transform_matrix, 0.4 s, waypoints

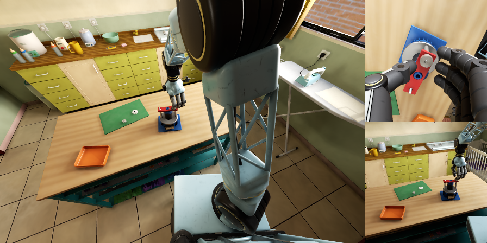R 603 226 212, 1 0 -100, -89 -45 0, 34, tips 0 -30 176, 30 27 178, 0 27 178, -30 28 178. Camera 14 201 784, 61 -2 -79, -4 -100 0
matrix: 0.448 -0.894 0.005 0.603 -0.894 -0.448 -0.001 0.226 0.003 -0.004 -1.000 0.212; gripper: 0.034; thumb: 0.000 -0.030 0.176; index: 0.030 0.027 0.178; middle: 0.000 0.027 0.178; ring: -0.030 0.028 0.178

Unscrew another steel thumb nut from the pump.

matrix: 0.402 -0.916 0.005 0.604 -0.916 -0.402 -0.001 0.225 0.003 -0.004 -1.000 0.196; gripper: 0.029; thumb: 0.000 -0.025 0.175; index: 0.030 0.025 0.177; middle: 0.000 0.026 0.178; ring: -0.030 0.024 0.177
